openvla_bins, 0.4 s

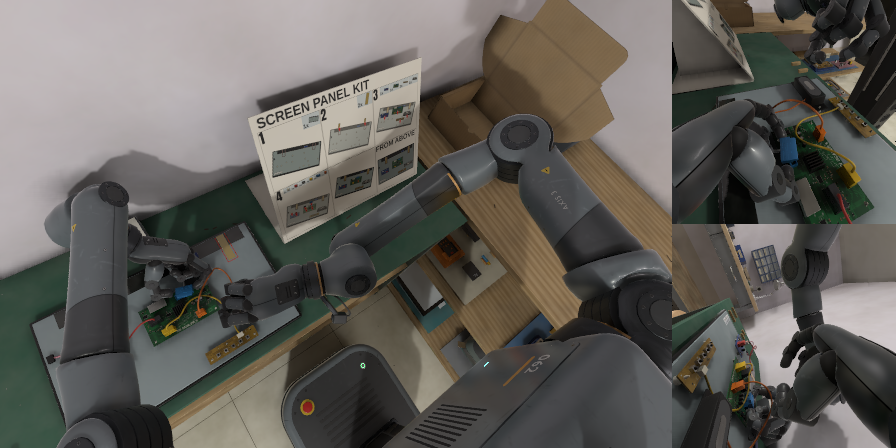R -184 135 595, -86 6 51, -48 22 -85, 11, tips 17 28 107, 26 65 109, 6 44 75, -13 40 67. L -304 134 673, 6 86 51, -83 33 -45, 21, tips 16 -20 108, 26 -72 109, 6 -44 75, -13 -40 66. Base. Camera 733, 18 -42 -89

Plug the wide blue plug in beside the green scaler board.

128 128 128 128 128 128 29 128 128 128 128 128 128 128 128 128 128 128 128 128 127 129 132 140 137 38 129 124 128 128 132 128 128 128 128 128 128 128 128 128 128
